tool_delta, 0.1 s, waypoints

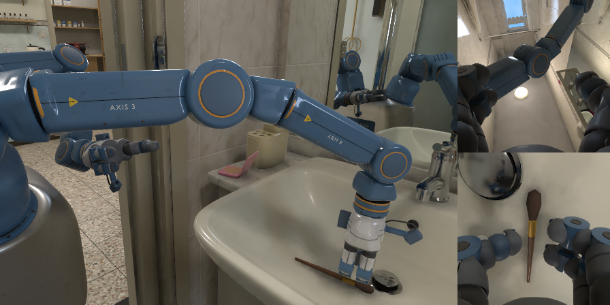R 257 405 524, -5 100 -3, -49 -5 -87, 21, tips 0 -22 108, 15 21 109, -15 21 109. L -196 223 628, 79 -24 -56, 58 0 82, 81, tips 0 52 116, 15 -51 117, -15 -51 117. Camera 1196, 1 33 94, 100 -2 0

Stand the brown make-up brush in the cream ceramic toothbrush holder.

R503498536500500499499t500500500i500499501m500501500 L499499500501499501501t500500500i500500500m500500500
